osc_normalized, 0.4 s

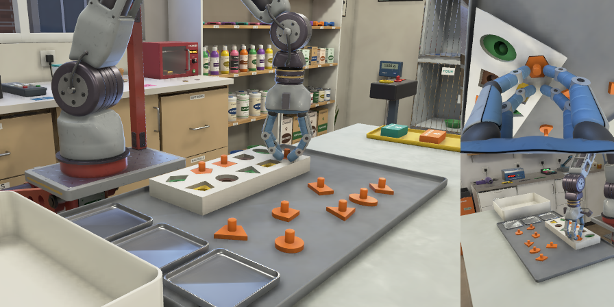R 731 203 56, 0 0 -100, 88 48 0, 19, tips 18 -18 146, 18 17 146, -18 12 145, -18 -10 144. Base. Camera 1270 -583 318, -64 72 -27, 74 67 1

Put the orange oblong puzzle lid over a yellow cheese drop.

[0.047, -0.025, 0.113, 0.000, 0.000, 0.000, 0.64, 0.000, 0.007, 0.001, 0.000, -0.006, 0.001, 0.000, 0.014, 0.008, 0.000, -0.011, 0.007, 0.000, 0.000, 0.000]
